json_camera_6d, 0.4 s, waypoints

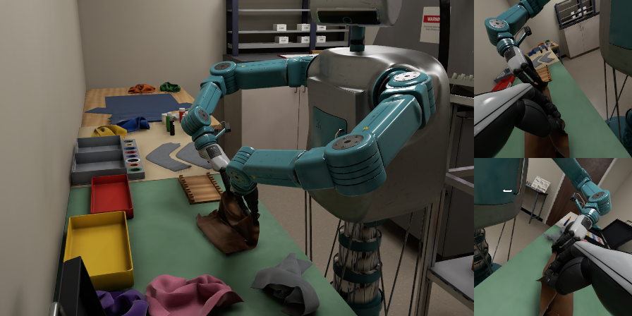R -18 90 1325, 29 89 34, 30 26 -92, 0, tips 16 43 123, 22 55 125, 5 53 124. L 42 142 1216, 30 83 46, 46 30 -84, 0, tips 15 -43 123, 21 -56 125, 4 -54 124. Base. Camera 589, 0 -95 -31
{"right": {"position": [-0.018, 0.090, 1.325], "rotation": [0.909, -0.366, 0.197, 0.302, 0.256, -0.918], "gripper": 0.000, "thumb": [0.016, 0.043, 0.123], "index": [0.022, 0.055, 0.125], "middle": [0.005, 0.053, 0.124]}, "left": {"position": [0.042, 0.142, 1.216], "rotation": [0.839, -0.461, 0.289, 0.455, 0.303, -0.837], "gripper": 0.000, "thumb": [0.015, -0.043, 0.123], "index": [0.021, -0.056, 0.125], "middle": [0.004, -0.054, 0.124]}, "base": [0.000, 0.000, 0.000]}

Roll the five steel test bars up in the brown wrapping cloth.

{"right": {"position": [-0.069, 0.111, 1.304], "rotation": [0.881, -0.451, 0.145, 0.286, 0.261, -0.922], "gripper": 0.000, "thumb": [0.018, 0.056, 0.117], "index": [0.020, 0.046, 0.121], "middle": [0.005, 0.050, 0.122]}, "left": {"position": [0.003, 0.155, 1.198], "rotation": [0.750, -0.603, 0.270, 0.524, 0.293, -0.800], "gripper": 0.000, "thumb": [0.017, -0.057, 0.117], "index": [0.020, -0.045, 0.121], "middle": [0.004, -0.051, 0.123]}, "base": [0.000, 0.000, 0.000]}
